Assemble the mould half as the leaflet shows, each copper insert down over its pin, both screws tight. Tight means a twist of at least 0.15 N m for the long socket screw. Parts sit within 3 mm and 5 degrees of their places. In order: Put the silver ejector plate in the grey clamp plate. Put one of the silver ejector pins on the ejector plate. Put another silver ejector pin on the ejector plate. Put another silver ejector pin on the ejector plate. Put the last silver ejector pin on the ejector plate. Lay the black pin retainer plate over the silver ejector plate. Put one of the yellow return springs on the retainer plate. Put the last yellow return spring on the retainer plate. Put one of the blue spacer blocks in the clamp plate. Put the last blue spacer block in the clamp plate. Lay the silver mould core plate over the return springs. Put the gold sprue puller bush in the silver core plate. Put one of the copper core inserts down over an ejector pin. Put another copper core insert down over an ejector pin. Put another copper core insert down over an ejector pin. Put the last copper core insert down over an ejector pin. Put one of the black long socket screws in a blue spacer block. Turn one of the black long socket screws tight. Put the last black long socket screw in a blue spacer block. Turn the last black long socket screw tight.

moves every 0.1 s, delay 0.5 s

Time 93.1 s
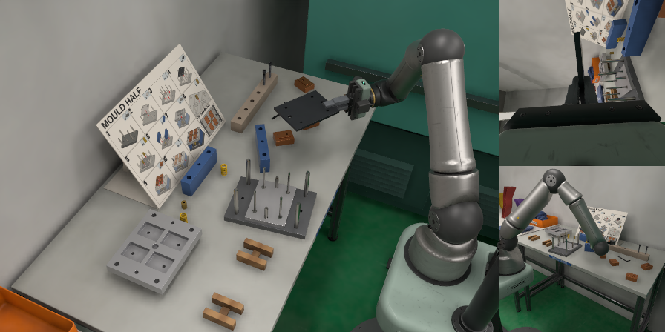C546 R550734527407501463500600501008e606662492

R472511461499481503500
R473513462498481503500
R476515466498483502500
R485517479498489501500
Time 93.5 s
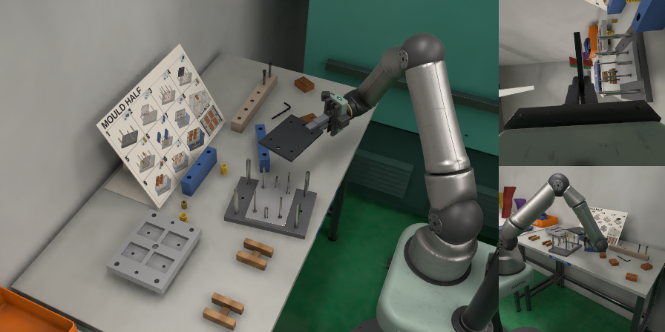C546 R535741507426502433501600502008e594667494

R493516491498496502500
R499509498
hold
R501497500
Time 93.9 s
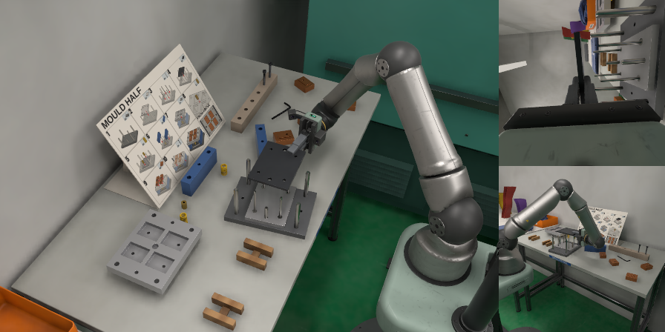C546 R524747492445502416500600502008e585672495

R500498500497499501500
R500498500
R500497500497500501500
hold
